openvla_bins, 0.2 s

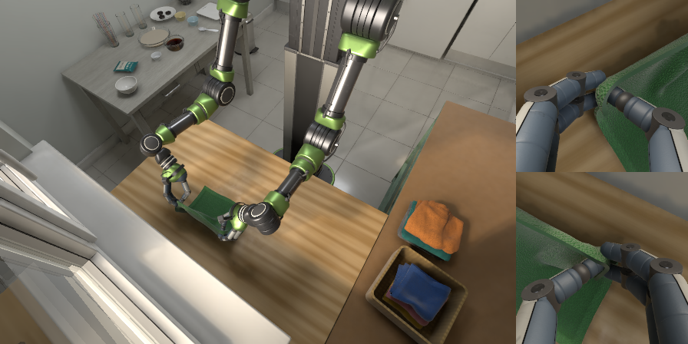R -305 116 1028, 4 95 32, -100 2 6, 0, tips 0 -6 143, 12 7 145, -12 7 145. L -124 220 955, -54 62 58, -34 -78 52, 0, tips 0 7 143, 12 -5 145, -12 -6 145. Base. Camera 1833, -7 -53 -85

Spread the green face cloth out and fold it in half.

132 127 128 128 128 128 0 128 128 128 128 128 128 128 128 128 131 126 128 128 128 128 0 128 128 128 128 128 128 128 128 128 128 128 128
